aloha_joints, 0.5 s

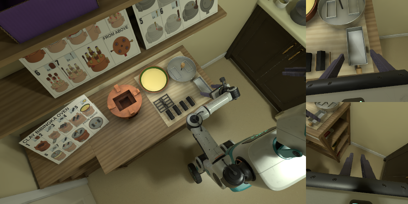R joints -14 54 55 111 -94 96 -26, 393 -493 194, 60 28 -74, 42 -91 -1, 26. L joints 74 5 -87 88 -138 92 91, 536 -27 50, 52 9 -85, 16 -99 -1, 92. Torso joints 385. Base. Camera 258 540 1229, 29 -14 -95, -43 -90 0
[1.284, 0.081, -1.526, 1.542, -2.409, 1.607, 1.594, 0.72, -0.250, 0.935, 0.965, 1.945, -1.645, 1.684, -0.461, 0.21, 0.385, 0.000, 0.000, 0.000]

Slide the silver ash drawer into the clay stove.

[1.259, 0.085, -1.544, 1.486, -2.430, 1.535, 1.561, 0.72, -0.250, 0.935, 0.965, 1.945, -1.644, 1.684, -0.462, 0.21, 0.385, 0.000, 0.000, 0.000]
